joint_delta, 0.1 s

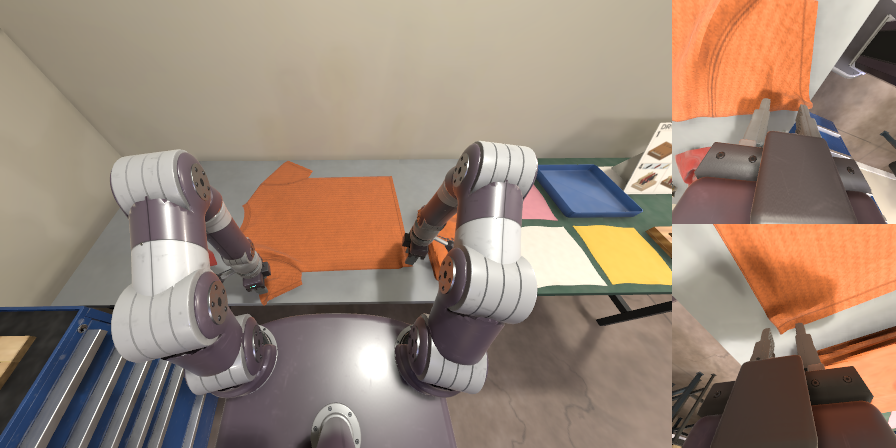R joints 13 26 27 110 0 16 -90, 381 -261 857, 0 0 -100, 97 -23 0, 33. L joints 13 10 43 124 -4 3 -83, 282 241 856, 1 1 -100, -96 -26 -1, 39. Torso joints 700. Base. Head 0 54. Camera 15 0 1566, 58 0 -81, 0 -100 0

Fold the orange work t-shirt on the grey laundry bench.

R499510505494498491422500 L501526490501469484445497
